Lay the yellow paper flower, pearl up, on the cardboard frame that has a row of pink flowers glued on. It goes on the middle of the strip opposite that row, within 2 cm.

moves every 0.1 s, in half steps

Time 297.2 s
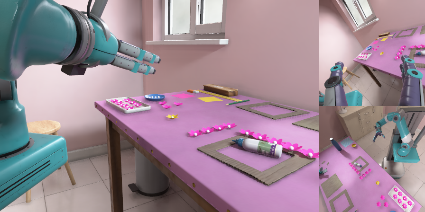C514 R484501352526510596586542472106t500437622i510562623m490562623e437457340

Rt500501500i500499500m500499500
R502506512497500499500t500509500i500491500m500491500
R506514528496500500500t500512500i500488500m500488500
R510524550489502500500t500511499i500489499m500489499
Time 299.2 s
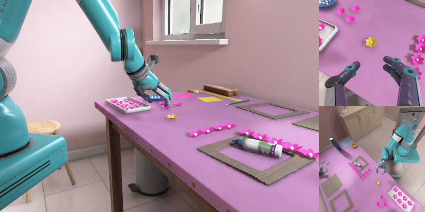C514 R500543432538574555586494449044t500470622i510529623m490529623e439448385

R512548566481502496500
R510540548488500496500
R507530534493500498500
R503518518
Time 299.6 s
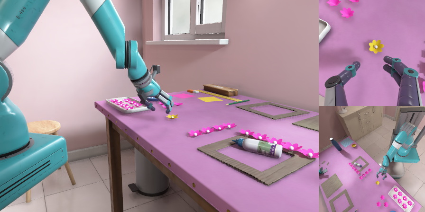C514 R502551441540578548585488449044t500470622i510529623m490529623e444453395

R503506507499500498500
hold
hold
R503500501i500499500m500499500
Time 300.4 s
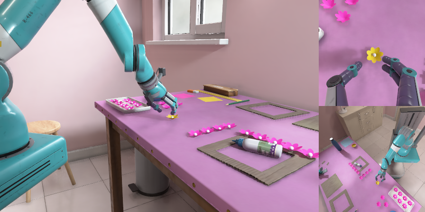C514 R507554446540578548585488449038t500474622i510526623m490526623e448457398

R533528526t500498500i500501500m500501500
R521528516500500500500t500498501
R511522506
R505514502
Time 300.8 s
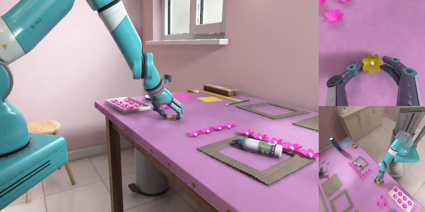C514 R511558449540578549585488449039t500473622i510526623m490526623e454462402

hold
R500506500t500499500
hold
R502506499
hold
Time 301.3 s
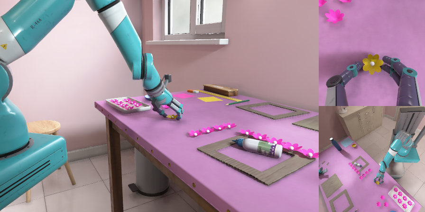C514 R511559449540577549585488449039t500473622i510527623m490527623e454462402

R502502499t500498501
R502500499t500503501i500496501m500496501
Rt500504500i500496500m500496500
Rt500505500i500495500m500495500
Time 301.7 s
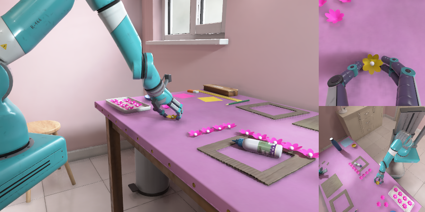C514 R511558449540578549585488449035t500475622i510524623m490524623e454462402

Rt500502500i500499500m500499500
Rt500501500i500499500m500499500
Rt500501500
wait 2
R501494502
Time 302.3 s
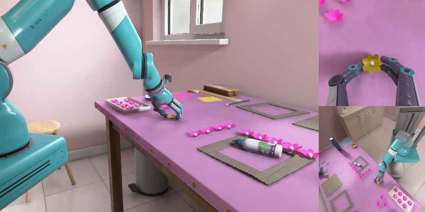C514 R511558449540578549585488449032t500476622i510523623m490523623e454462402

R500486500
R500474500t500501500i500499500m500499500
R500470500
R501478502
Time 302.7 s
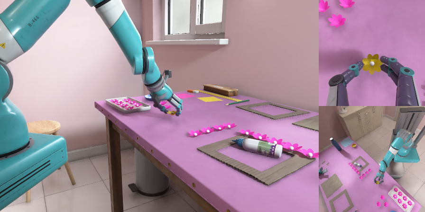C514 R511554449540578548585488449032t500477622i510522623m490523623e452460400

Rt500501500
hold
hold
R504492488m500498500
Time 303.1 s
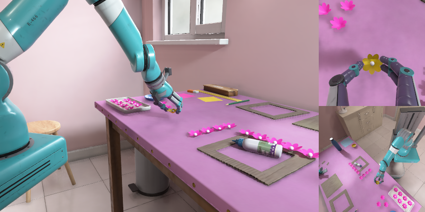C514 R511553449540578548585488449031t500477622i510522623m490523623e451459400

R508484476
R514478458500502500500t500501500
R519478443500504500500i500499500
R525480426500506500500
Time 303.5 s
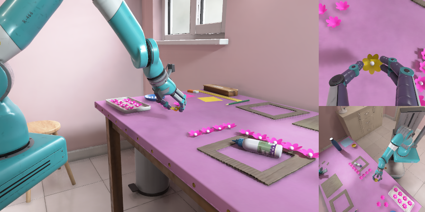C514 R514549441541578548585488448031t500477622i510522623m490522623e450457395

R529482414500506500500
R532486404500506500500
R532488400500506500500
R534490397498508501500
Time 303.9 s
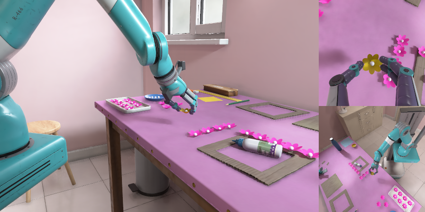C514 R521546422543577547582488445031t500477622i510521623m490522623e451455385

R535494397498508501500
R534498397500508500500
R534500397499508498500
R534502397499510498500
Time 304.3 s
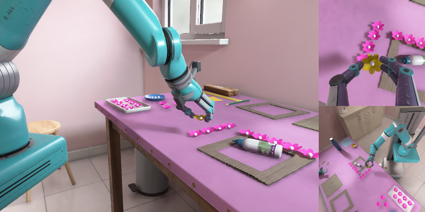C514 R528545400545577544579488440031t500477622i510521623m490522623e454456376

R536506398500508500500
R536510398500508500500
R534518404498506501500
R527528419497506499500
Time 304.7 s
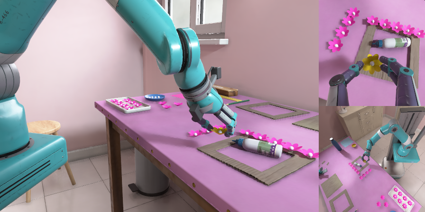C514 R535547379547577542576488436031t500477622i510521623m490522623e459461366

R521536436
R512540459
R507538478
R503528492
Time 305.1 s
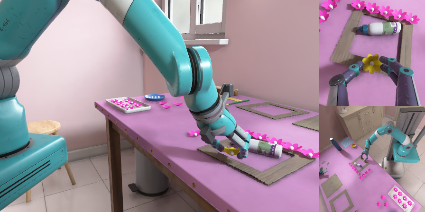C514 R538555369548577541575488435031t500477622i510521623m490522623e463467360

R502518499
hold
hold
hold
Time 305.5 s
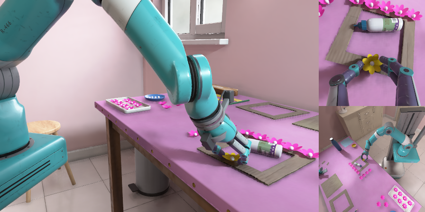C514 R539557369549577541575487435031t500477622i510521623m490523623e464469360

Rm500499500
Rt500499500m500499500
Rt500498500i500502500m500502500
Rt500497500i500503500m500503500
Rt500496500i500505500m500505500
hold
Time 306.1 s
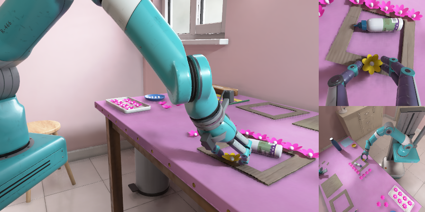C514 R539557369549577541575487435037t500473622i510524623m490526624e464469360

Ri500503500m500502500
Ri500502500
R500496500t500493500i500508500m500507500
R500488500t500490500i500511500m500510500
R497474497
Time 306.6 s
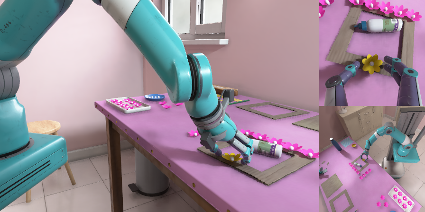C514 R539556369549577541575487435050t500467623i510531623m490532624e464468360

R493460494
R485450489
R476442481
R469440475
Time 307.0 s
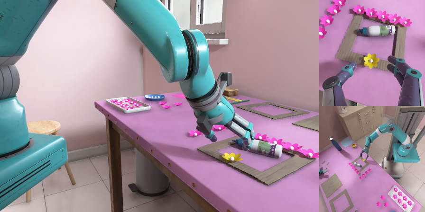C514 R536546367549577540575487435060t500463622i510537623m490536624e458462360

R466446472
R468458474
R472470478
R481482484
